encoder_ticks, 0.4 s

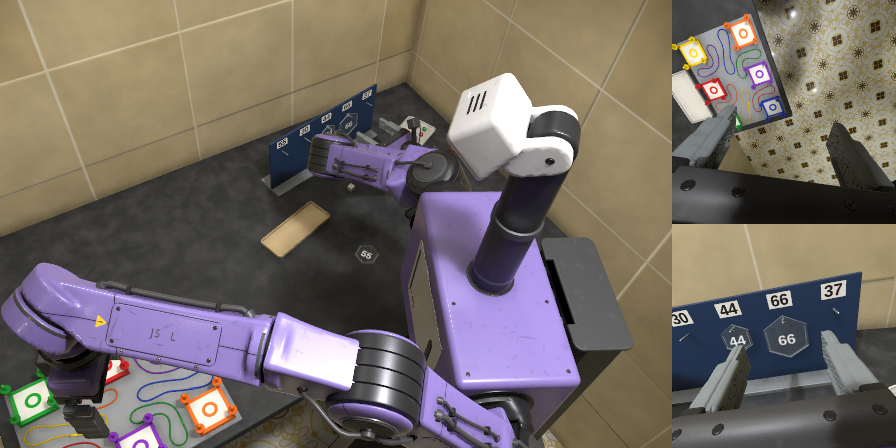R joints 61 38 -35 102 -117 -129 106, 112 -726 923, 62 -77 -14, -78 -63 1, 75. L joints 146 -4 15 57 29 -109 49, 580 141 1284, 0 0 -100, 0 100 0, 94. Torso joints 828. Base. Camera 344 472 2049, -8 -61 -78, -100 6 6
2742,2486,1646,3209,715,585,3255,75,3709,2008,2216,2695,2383,813,2606,94,828,0,0,2048

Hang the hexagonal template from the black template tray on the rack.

done
